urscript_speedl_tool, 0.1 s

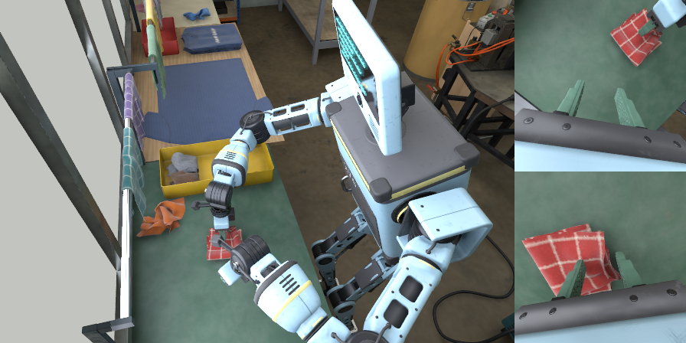R -107 1061 657, -1 100 -2, -11 2 99, 50. L -54 911 432, -24 94 24, 72 1 69, 51. Base. Camera 1086, 1 75 66, 100 -2 0

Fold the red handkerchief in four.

speedl(in_tool([0.000, 0.002, 0.017, 0.12, -0.03, 0.00]), a=5) # right
rq_move(140) # right
speedl(in_tool([0.000, 0.000, 0.000, 0.00, 0.00, 0.00]), a=5) # left
rq_move(138) # left
set_base([0.000, 0.000, 0.00])
